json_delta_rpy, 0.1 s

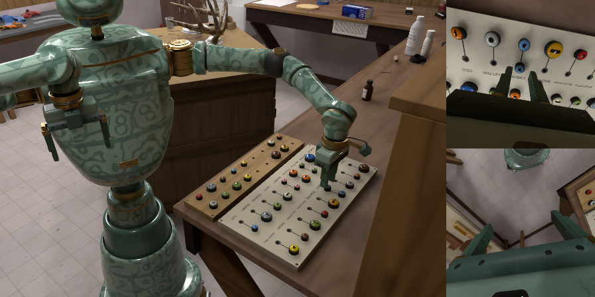R 324 -126 236, 0 0 -100, 0 100 0, 110. L 515 501 35, 0 -1 -100, 34 -94 1, 31. Base. Camera 1139 -138 699, -76 36 -54, 45 89 -3

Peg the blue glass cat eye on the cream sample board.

{"left": {"position": {"x": -9.1, "y": -8.6, "z": 4.5}, "rotation": {"roll": 0.0, "pitch": 0.0, "yaw": -3.8}}}
